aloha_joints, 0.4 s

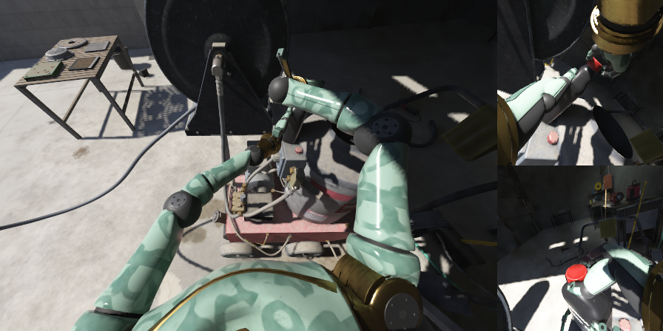R joints 124 26 52 71 59 88 -11, 571 -319 1058, 82 -28 -50, -32 -95 0, 32, tips 11 19 104, 15 63 106, 4 65 106. L joints 83 -22 87 41 -2 6 -1, 473 -283 988, -9 -99 -7, -99 8 8, 25, tips 47 -87 62, 22 -120 83, 4 -130 84. Torso joints 610. Head -14 54. Camera 129 -18 1340, 56 -14 -82, -25 -97 0
[1.441, -0.383, 1.512, 0.723, -0.037, 0.100, -0.014, 0.31, 0.047, -0.087, 0.062, 0.022, -0.120, 0.083, 0.004, -0.130, 0.084, 2.156, 0.455, 0.907, 1.232, 1.023, 1.542, -0.191, 0.40, 0.011, 0.019, 0.104, 0.015, 0.063, 0.106, 0.004, 0.065, 0.106, 0.610, -0.249, 0.950]

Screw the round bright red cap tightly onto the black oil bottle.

[1.444, -0.360, 1.513, 0.730, -0.034, 0.040, -0.012, 0.11, 0.048, -0.087, 0.063, 0.022, -0.120, 0.082, 0.004, -0.110, 0.101, 2.188, 0.524, 0.900, 1.335, 0.993, 1.483, -0.198, 0.23, 0.012, 0.024, 0.103, 0.015, 0.058, 0.105, 0.004, 0.061, 0.105, 0.610, -0.249, 0.950]
